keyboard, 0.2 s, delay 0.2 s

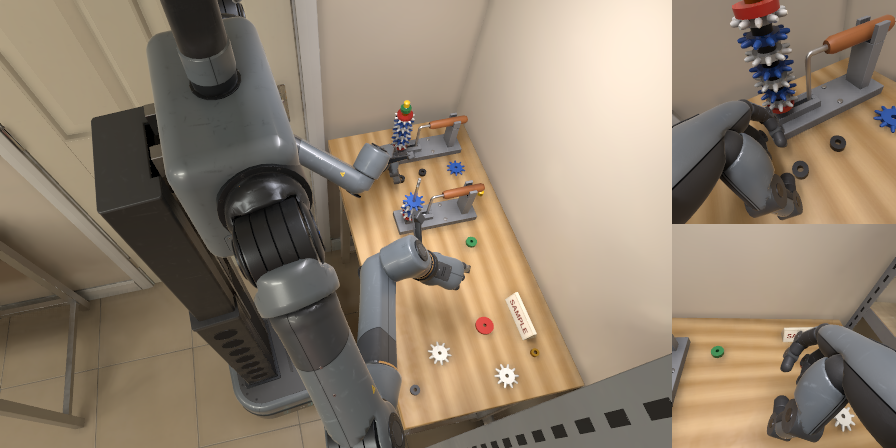R 224 970 426, 0 92 39, 95 12 -29, 17, tips 17 23 108, 26 69 109, 6 44 75, -13 40 66. L 159 1084 780, 41 91 -6, 11 -11 -99, 19, tips 17 -21 107, 26 -70 109, 6 -43 75, -13 -40 66. Base. Camera 1129, -1 87 49, 100 2 0

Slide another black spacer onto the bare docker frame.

L> x1 middle 0 1 1
